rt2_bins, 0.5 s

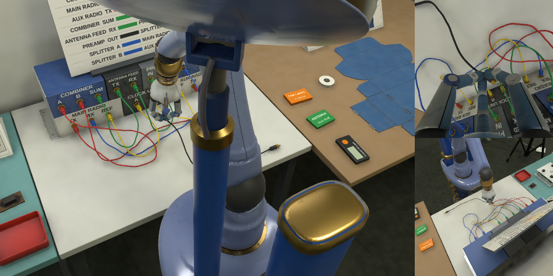R 472 2 133, 10 8 -99, 82 56 13, 4, tips 0 -9 144, 11 3 145, -10 2 146. Base. Camera -390 350 1024, 59 -34 -73, -49 -87 2

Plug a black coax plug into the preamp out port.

0 189 81 149 124 132 61 255 128 128 128 128 128 128 128 128 128 128 128 128
